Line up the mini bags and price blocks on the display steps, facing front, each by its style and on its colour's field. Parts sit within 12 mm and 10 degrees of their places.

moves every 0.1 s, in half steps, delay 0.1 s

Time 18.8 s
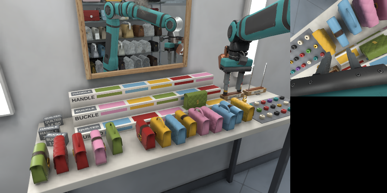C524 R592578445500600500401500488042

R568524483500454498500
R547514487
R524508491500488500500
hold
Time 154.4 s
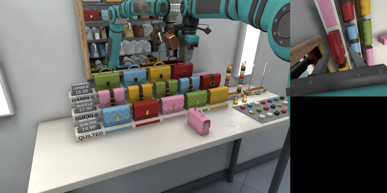C524 R545552478495599514530515406057

R509470438494556498500
R512504417494562499500
R511536401492570501500
R511552392492574502500
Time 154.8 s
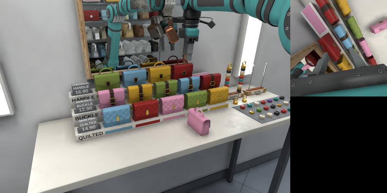C524 R547548469499599512500512401057

R510560391492578502500
R511564391492578501500
R509564390492578502500
R509564389493578503500
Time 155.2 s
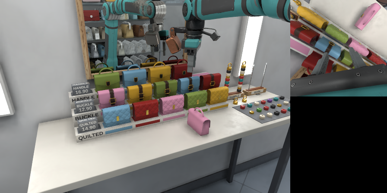C524 R548558452502600507458507410057

R509566389493578504500
R509566390493578505500
R509566390494576505500
R507562394495572506500
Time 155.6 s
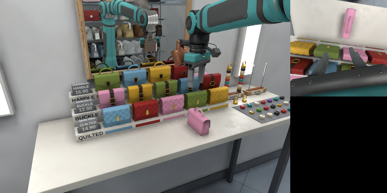C524 R550569434502600502424503436057

R506554406496556505500
R506544424498538503500
R505528451499520502500
R503514473
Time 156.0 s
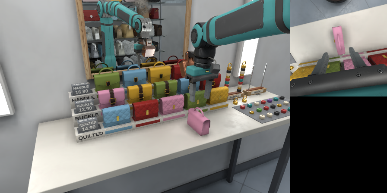C524 R551578420500600500408500461057

hold
R500500496
hold
hold
R499526497500500500495
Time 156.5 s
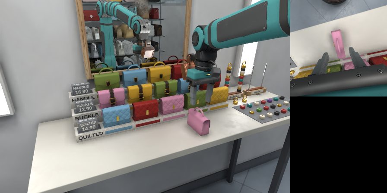C524 R551579418500600500407499463057

R497556497501500498500
R499580497
R499584497
R501572496
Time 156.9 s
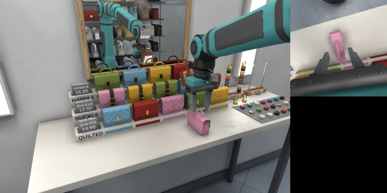C524 R551588418500600500407500463052

R500554496
R501530498
hold
R501504498
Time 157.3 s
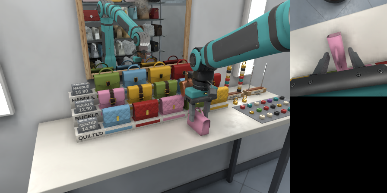C524 R551597418500600500407500463052

hold
hold
hold
R498498499500500500460
R500498500500500500460
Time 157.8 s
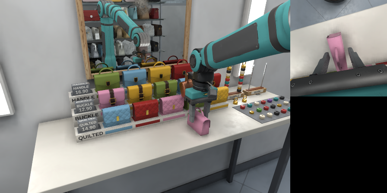C524 R551597417500600500407500463051

R500498500500500500460
R501498498500500500490
R501486498500500500490
R501466498500500500490
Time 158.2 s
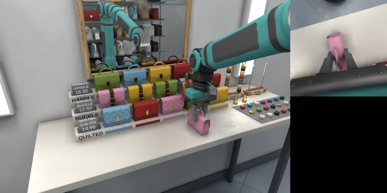C524 R551597418500600500407500463030

R506436500502500501490
R516408502
R536388508500504500500
R557378514500508500500
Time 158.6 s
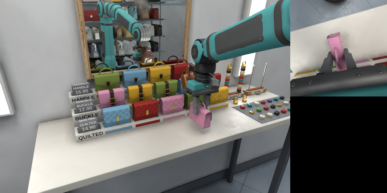C524 R552587418500600501407500463030

R573386522500522500500
R579400530499540502500
R573416540499558502500
R562428555499568502500
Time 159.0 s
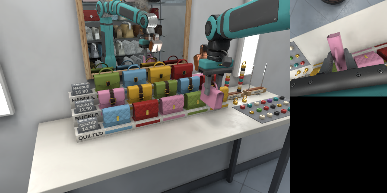C524 R563570422499600500403499477030

R548438568500574502500
R537444580500576502500
R527450586500576502500
R519454590500574502500
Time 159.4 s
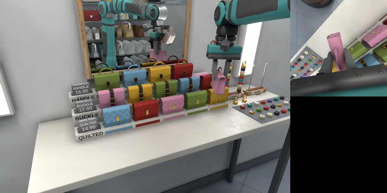C524 R571560433498600500402498517030

R512458594500574502500
R506460595503574501500
R504462598503576501500
R500464598503576501500
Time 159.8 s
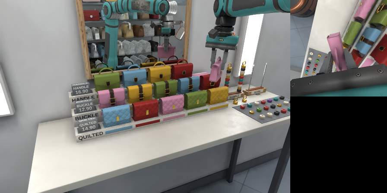C524 R573553451497600502420496560030

R500466600502576503500
R497466602503574503500
R497464611502564501500
R496462621502546501500
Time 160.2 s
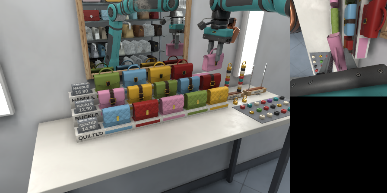C524 R573548465497600504447495585030

R497470627502528501500
R497484621
R496508599
R496538568
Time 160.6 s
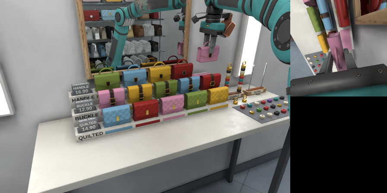C524 R573545485497600505462495592030

R496558537
R498568516
R498556506
hold
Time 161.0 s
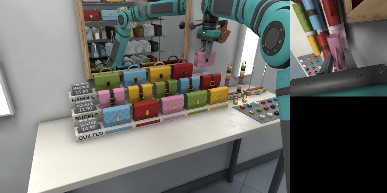C524 R572554492497600505462494592030

R498514499
hold
hold
hold
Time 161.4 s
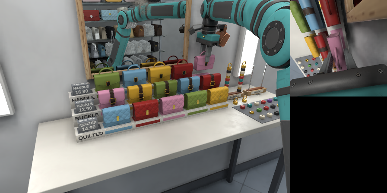C524 R572557493497600505462494592030

R497518497499500497500
R496536498
R496544498
R498536499
R499522497
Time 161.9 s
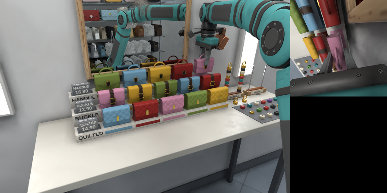C524 R572562493498600505462495592030

hold
hold
hold
R498498499501500498518
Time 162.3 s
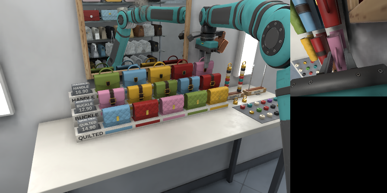C524 R572565493498600505462495592030

hold
hold
R499498497500500500500
R500494496
R500476496
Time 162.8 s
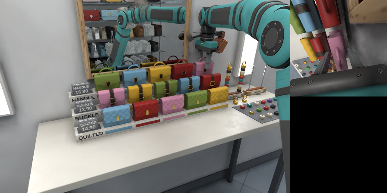C524 R572565493499600505462495592048

R500452494
R501418492
R502396490
R500386478
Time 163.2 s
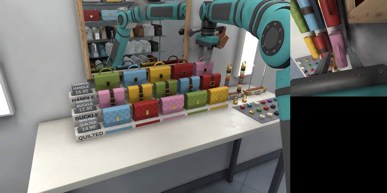C524 R572557492499600505462495592048

R500392463
R497406429498500499500
R496420399
R492434371496500498500
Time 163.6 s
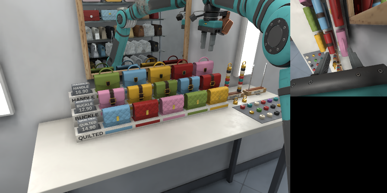C524 R572541486499600504462496592048

R489446357494500498500
R478456353493500497500
R465462354493500497500
R450466365
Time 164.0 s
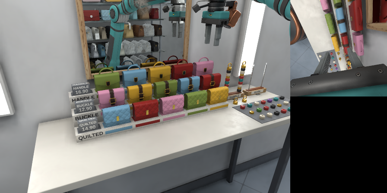C524 R570533464500600502462499592048

R439472380
R439478406
R446486432
R463490459
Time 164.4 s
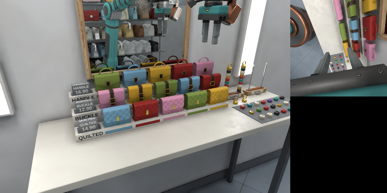C524 R561529446501600500462500592048

hold
hold
hold
hold
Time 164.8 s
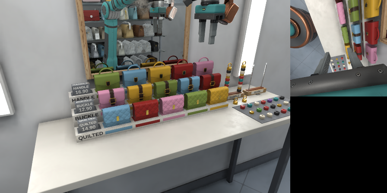C524 R558528442501600500462500593048

hold
hold
hold
hold
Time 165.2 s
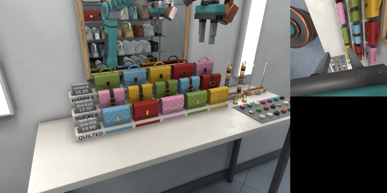C524 R558528442501600500462500592048

hold
hold
hold
hold
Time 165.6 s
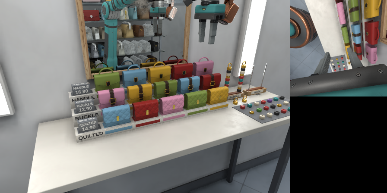C524 R558528442501600500462500592048

done
